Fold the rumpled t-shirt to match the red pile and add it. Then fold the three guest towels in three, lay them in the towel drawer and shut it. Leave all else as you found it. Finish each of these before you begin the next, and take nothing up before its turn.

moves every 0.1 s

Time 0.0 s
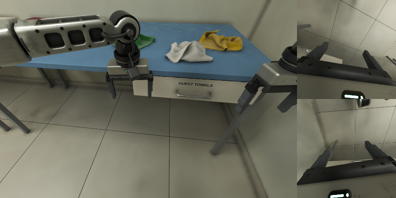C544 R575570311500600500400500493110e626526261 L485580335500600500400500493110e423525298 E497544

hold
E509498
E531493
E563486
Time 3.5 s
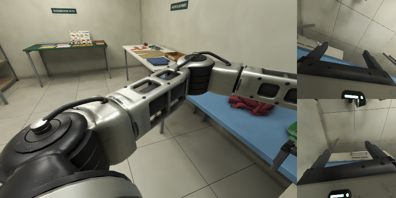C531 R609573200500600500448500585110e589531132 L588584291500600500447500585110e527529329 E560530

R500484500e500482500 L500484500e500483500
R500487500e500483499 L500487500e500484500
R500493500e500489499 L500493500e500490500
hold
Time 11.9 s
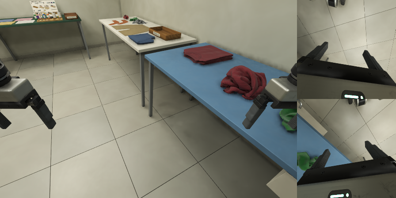C541 R579571307500600500400500498110e628527252 L422571304500600500400500498110e375529248 E500540

B559500501
B562500501
B565500500
B567500500
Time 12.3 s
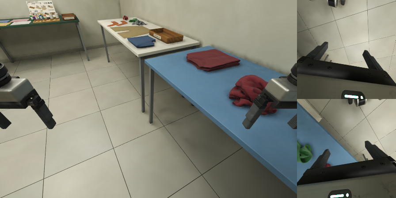C541 R579571307500600500400500498110e628527251 L422571304500600500400500498110e375529247 E500540

B569500500
B570500501
B571500501
B570500501
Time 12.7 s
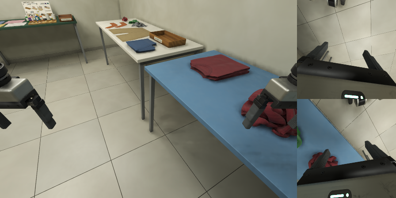C541 R579571307500600500400500498110e628527251 L422571304500600500400500498110e375529247 E500540

B568500500
B567500500
B565500500
B561500501
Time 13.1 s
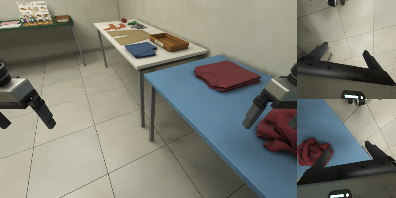C541 R579571307500600500400500498110e628527251 L422571304500600500400500498110e375529247 E500540

B557500501
B553500500
B549500500
B543500500
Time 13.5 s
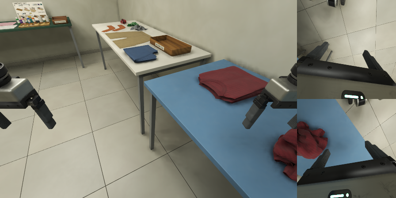C541 R579571307500600500400500498110e628527252 L422571304500600500400500498110e375529248 E500540

B537500500
B531500500
B525500501
B519500501
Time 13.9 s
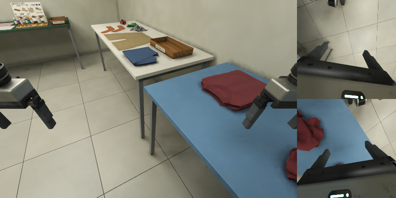C541 R579571307500600500400500498110e628527254 L422571304500600500400500498110e375529249 E500540

B512500500
hold
B500500496
B500500488
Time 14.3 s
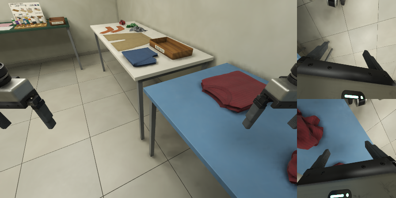C541 R579571307500600500400500498110e628527256 L422571304500600500400500498110e375529250 E500540

B500500479
B500500470
R501500499 L501500500 B501500462
B501500454
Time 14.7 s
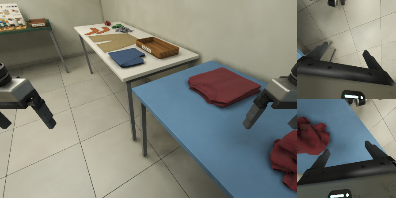C541 R579571307500600500400500498110e628527255 L422571304500600500400500498110e375529251 E500540

B500500447
B500500441
B500500435
L500500501 B500500430
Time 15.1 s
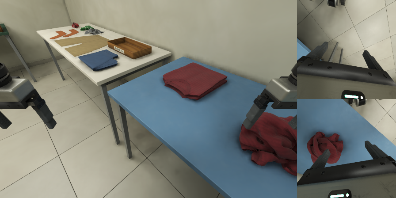C541 R579571307500600500400500498110e627527258 L422571304500600500400500498110e374529247 E500540

R501500500 B500500426
B500500423
B500500422
B500500421
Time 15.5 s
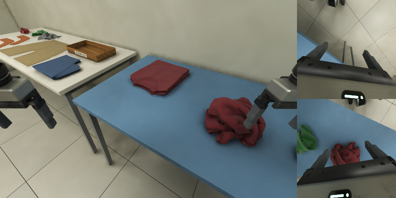C541 R579571307500600500400500498110e627527258 L422571304500600500400500498110e374529247 E500540

B500500421
B500500422
B500500424
B500500428
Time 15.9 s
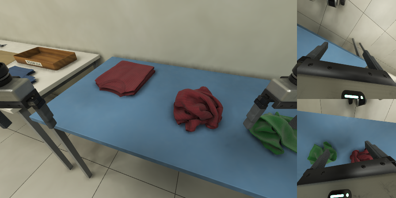C541 R579571307500600500400500498110e627527258 L422571304500600500400500498110e374529247 E500540

B500500432
B500500437
B500500443
B500500450
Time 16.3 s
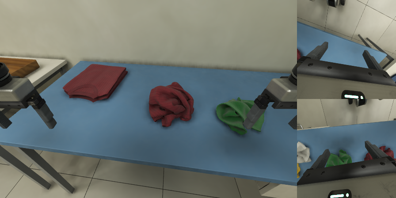C541 R579571307500600500400500498110e627527257 L422571304500600500400500498110e374529248 E500540

R499500500 B500500457
B500500465
L500500499 B500500473
B500500482
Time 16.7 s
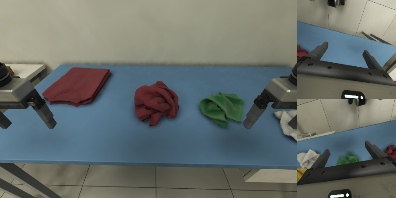C541 R579571307500600500400500498110e628527256 L422571304500600500400500498110e375529250 E500540

L499500500 B500500491
R499500501 L499500500
hold
hold
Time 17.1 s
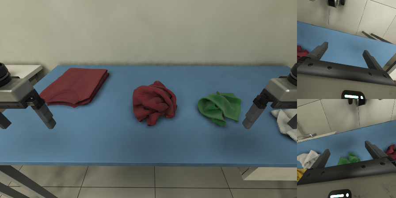C541 R579571307500600500400500498110e628527255 L422571304500600500400500498110e375529251 E500540

hold
E500503
E500515
E500529
E500534
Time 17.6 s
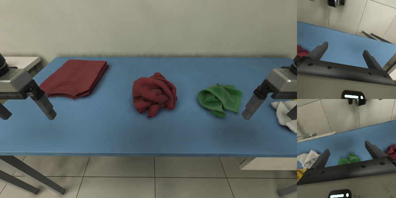C545 R579570308500600500400500498110e628526256 L422570305500600500400500498110e375527251 E500544

E500525
hold
hold
hold
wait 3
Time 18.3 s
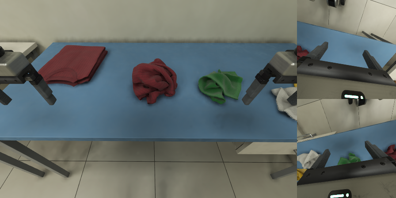C549 R579568308500600500400500498110e628524256 L422568305500600500400500498110e375526252 E500548

L517504509500500500495
L533508517500500500490
L539509520
L539509520500500500495
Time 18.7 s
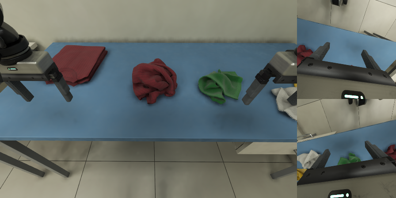C549 R579568308500600500400500498110e628524256 L432571310500600500400500498100e380525264 E500548

L539509520
L539509520500500500495
L538509520e527497532
L538509520501500500495
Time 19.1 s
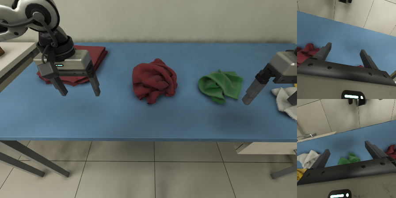C549 R579568308500600500400500498110e628524256 L451575321500600499400500498090e391525281 E500548

L539508520
L539509519500501499495
L538509520
L538509520500500500495
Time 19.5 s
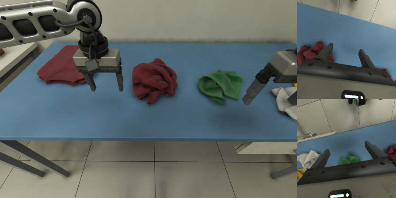C549 R579568308500600500400500498110e628524256 L468579330500600500400500499080e406526293 E500548

L539509519
L539509520501500500495
L538509520
L536510519501501499494
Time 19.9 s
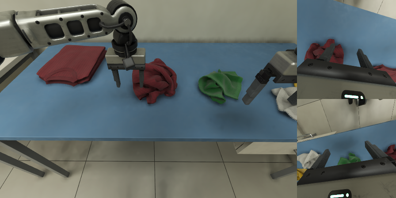C549 R579568308500600500400500498110e628524257 L485583339499600500400499498070e424528302 E500548

L529516514
L521522510500500500494
L517525508
L517526507501500500494
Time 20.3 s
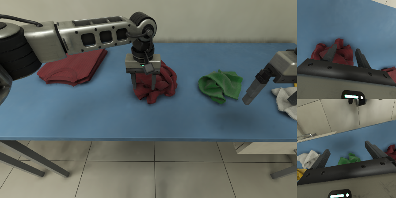C549 R579568308500600500400500498110e628524256 L496592345499600499400499499058e437533305 E500548

L518526507
L516524507
L510514504
L503504501
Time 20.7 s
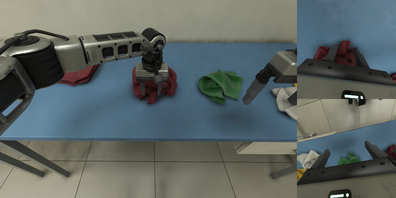C549 R579568308500600500400500498110e628524256 L502601347499600500400499499052e445538305 E500548

L500500500
hold
L500502501
L500512501
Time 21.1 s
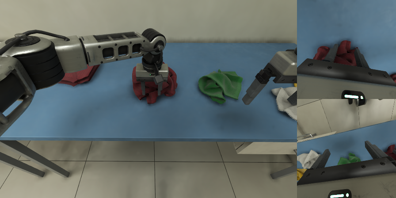C549 R579568308500600500400500498110e628524256 L502602348500600500400500499052e445538305 E500548

L501522502
L501527502
L500526502
L500518501
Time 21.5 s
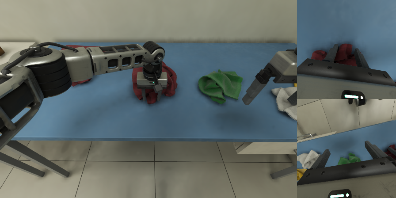C549 R579568308500600500400500498110e628524256 L502613348500600500400500499052e447544304 E500548

L500510500
L500507500
L500506500
L500504500
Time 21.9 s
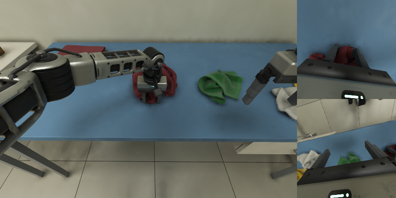C549 R579568308500600500400500498110e628524256 L503616348500600500400500499052e448546304 E500548

hold
hold
L500501500500500500492
L500502500
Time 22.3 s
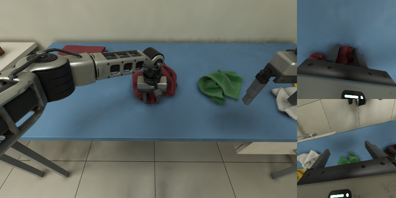C549 R579568308500600500400500498110e628524257 L503616349500600500400500499044e448546304 E500548

hold
hold
L500502500499500500490
hold
L500502500500500500500
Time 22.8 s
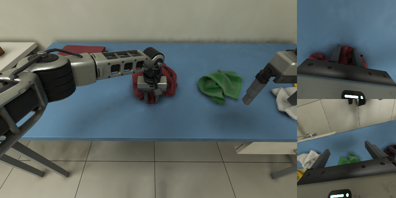C549 R579568308500600500400500498110e628524257 L503616349500600500400500499034e449546304 E500548

hold
hold
L500502500500500500492
hold
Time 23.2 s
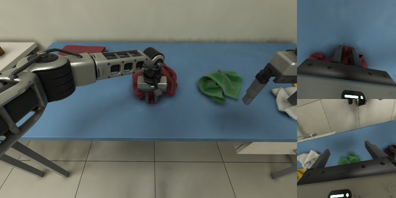C549 R579568308500600500400500498110e628524257 L503616349500600500400500499026e448546304 E500548

hold
hold
L499502500500500500490
L499502500500500500490
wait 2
L500502500500500500494
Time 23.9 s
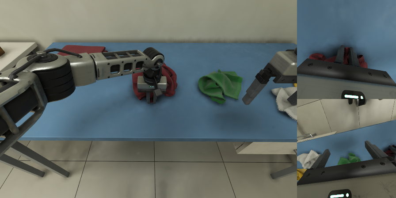C549 R579568308500600500400500498110e628524257 L503616349500600500400500499016e448546304 E500548

hold
L499502500500500500493
L499502500
hold
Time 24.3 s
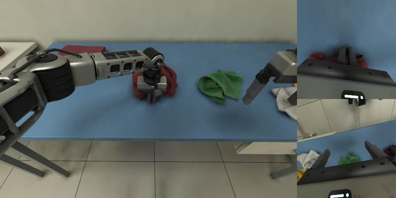C549 R579568308500600500400500498110e628524257 L503616349500600500400500499008e448546304 E500548

L500502500500500500495
hold
hold
hold
L500492501
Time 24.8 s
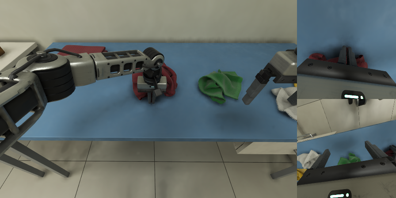C549 R579568308500600500400500498110e628524257 L503616349500600500400500499005e448546304 E500548

L500482502
L500476503
L500477502
L500477502
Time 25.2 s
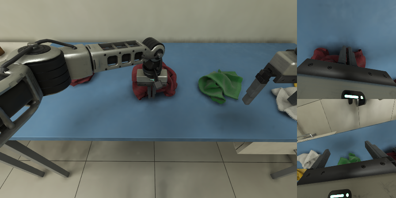C549 R579568308500600500400500498110e628524257 L503608350500600500400500499005e447541305 E500548

L500479502
L500487501
hold
hold
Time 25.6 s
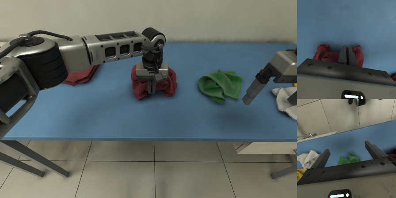C549 R579568308500600500400500498110e628524256 L502602350500600500400500499005e447538305 E500548

hold
L500499500
R500496500e500495500 L500495500e502494501
R500488500e500488500 L500488500e502487501
R500481500e500481500 L501481500e501481500
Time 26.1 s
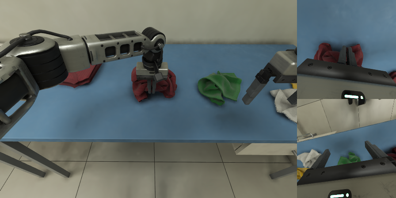C549 R579568308500600500400500498110e628525257 L502602350500600500400500499005e447539305 E500548

R500476500e500478500 L500476500e501477500
R500472500e500476500 L500472500e500474500
R500475500e500477500 L500475500e500476500
R500478500e500478500 L500478500e501478500
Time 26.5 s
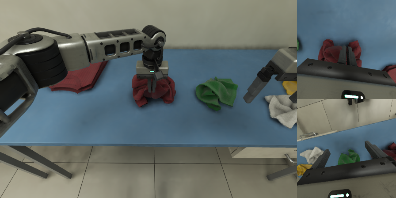C549 R579567309500600500400500498110e628525257 L503600350500600500400500499005e447538305 E500548

R500479500e500478500 L500480500e501479500
R500479500e500478500 L500480500e501479500
R500483500e500479499 L500483500e501481500
R500490500e500485499 L500490500e501487500
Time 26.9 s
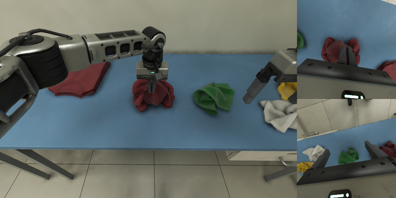C549 R579568309500600500400500498110e628525257 L503601350500600500400500499005e447538305 E500548

R500497500
hold
L500499500
hold
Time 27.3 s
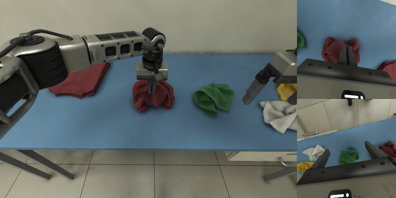C549 R579568308500600500400500498110e628524256 L503602350500600500400500499005e447538305 E500548

hold
hold
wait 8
L499485501504501499500
L499469502509503499500
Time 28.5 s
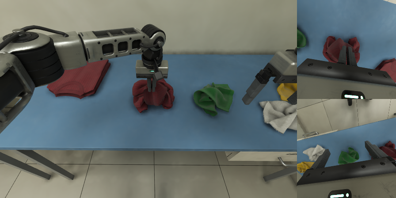C549 R579568309500600500400500498110e628524256 L502597350501600505400501501005e445536305 E500548

L499463503511503499500
L499463503511503498500
L499463503511504498500
L499464503511504498500
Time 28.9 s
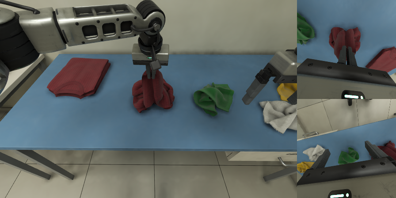C549 R579568309500600500400500498110e628524256 L502581352504597522400502507005e437527305 E500548

L499464503511503499500
L498464503511503499500
L499463503511504498500
L499463503511504498500
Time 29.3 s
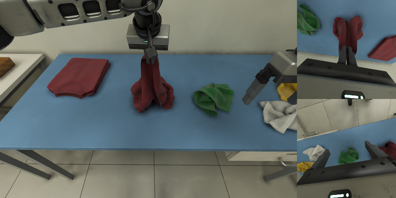C549 R579568309500600500400500498110e628524256 L501566353507593536401503511005e432518303 E500548

L499463503511503499500
L500463503511503499500
L499463502511504498500
L499463502511504498500
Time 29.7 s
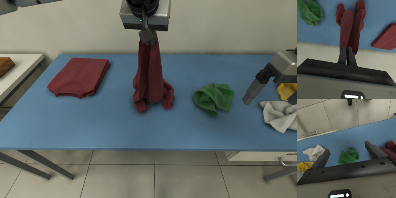C549 R579568309500600500400500498110e628524256 L501548354512584553402502518005e428511300 E500548

L499463502511504498500
L499463503511504499500
L500463502511504499500
L499462502511503498500
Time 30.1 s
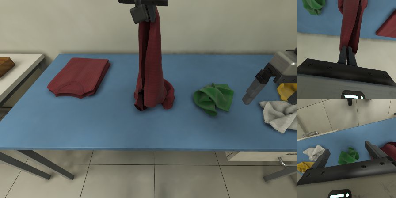C549 R579568309500600500400500498110e628524256 L501531355516574566403500524005e424505297 E500548

L499462501510503497500
L500461499509503497500
L499462498509502497500
L499462498508502496500
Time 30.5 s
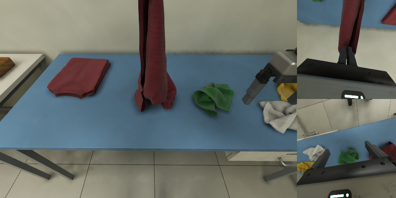C549 R579568309500600500400500498110e628524256 L500514354522563575404501527005e422500294 E500548

L500461498508503496500
L500461498508503497500
L499461499508502497500
L499461498508502496500
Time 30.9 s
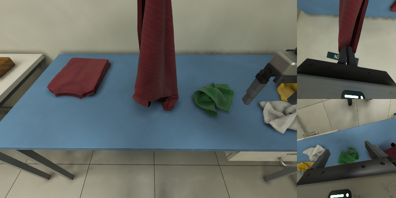C549 R579568309500600500400500498110e628524256 L500499354527554580405502531005e420495291 E500548

L499462498509503496500
L499461498509503496500
L499461498508502496500
L500461498508502497500
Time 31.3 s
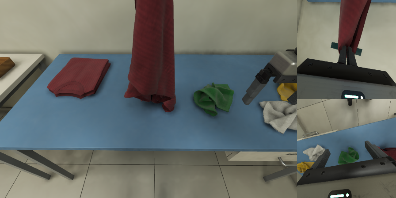C549 R579568309500600500400500498110e628524256 L499479353533540585406503535005e419491288 E500548

L500461498508503497500
L500461497509503496500
L499461497509502496500
L499461497508502497500
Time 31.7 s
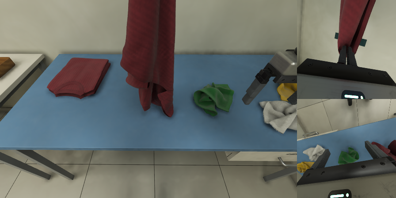C549 R579568309500600500400500498110e628524256 L499462352538527588408503539005e420488286 E500548

L499461497508503497500
L499461497509503496500
L499461497509502496500
L499461497508502496500
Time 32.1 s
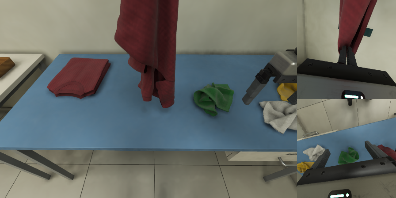C549 R579568309500600500400500498110e628524256 L499445350543514589410502543005e423484284 E500548

L499460497508503496500
L499461497508503496500
L499461497509502497500
L499461497509502497500
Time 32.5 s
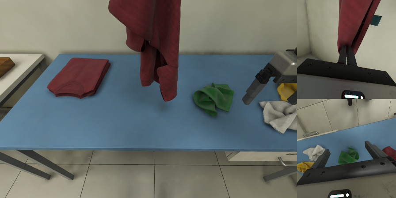C549 R579568309500600500400500498110e628524256 L498427349546501589411501546005e427480282 E500548

L499461497509503496500
L499463497508502496500
L499478498505501498500
hold
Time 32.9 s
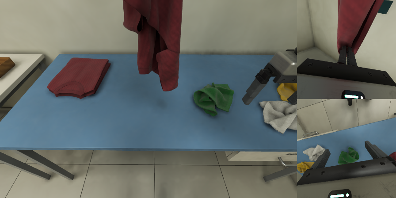C549 R579568309500600500400500498110e628524257 L498415348549492587413500549005e431476280 E500548

L500500500
hold
L500500500
E500496
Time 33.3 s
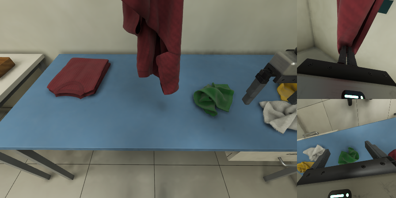C549 R579568309500600500400500498110e628524256 L498415348549492587413500549005e431477280 E500548

E500476
E500445
E500414
E500397
